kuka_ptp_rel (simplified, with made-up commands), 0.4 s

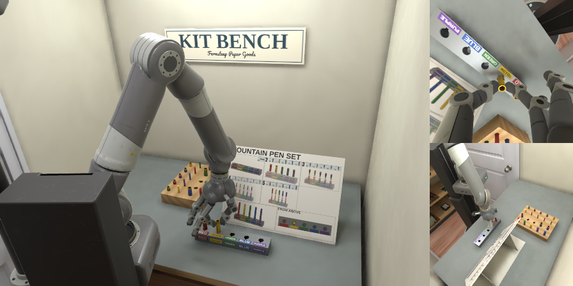R joints 58 25 15 131 -17 34 -160, 332 -255 86, -3 8 -100, -41 91 9, 10, tips 0 -17 176, 30 95 176, 0 17 177, -30 95 176. Torso joints 798. Base. Camera -603 -364 875, 89 10 -45, 8 -100 -6

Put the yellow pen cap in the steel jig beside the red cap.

PTP_REL {A1 0.54, A2 2.07, A3 0.59, A4 -0.15, A5 -1.63, A6 -1.93, A7 2.38}
GRIP(0.0)
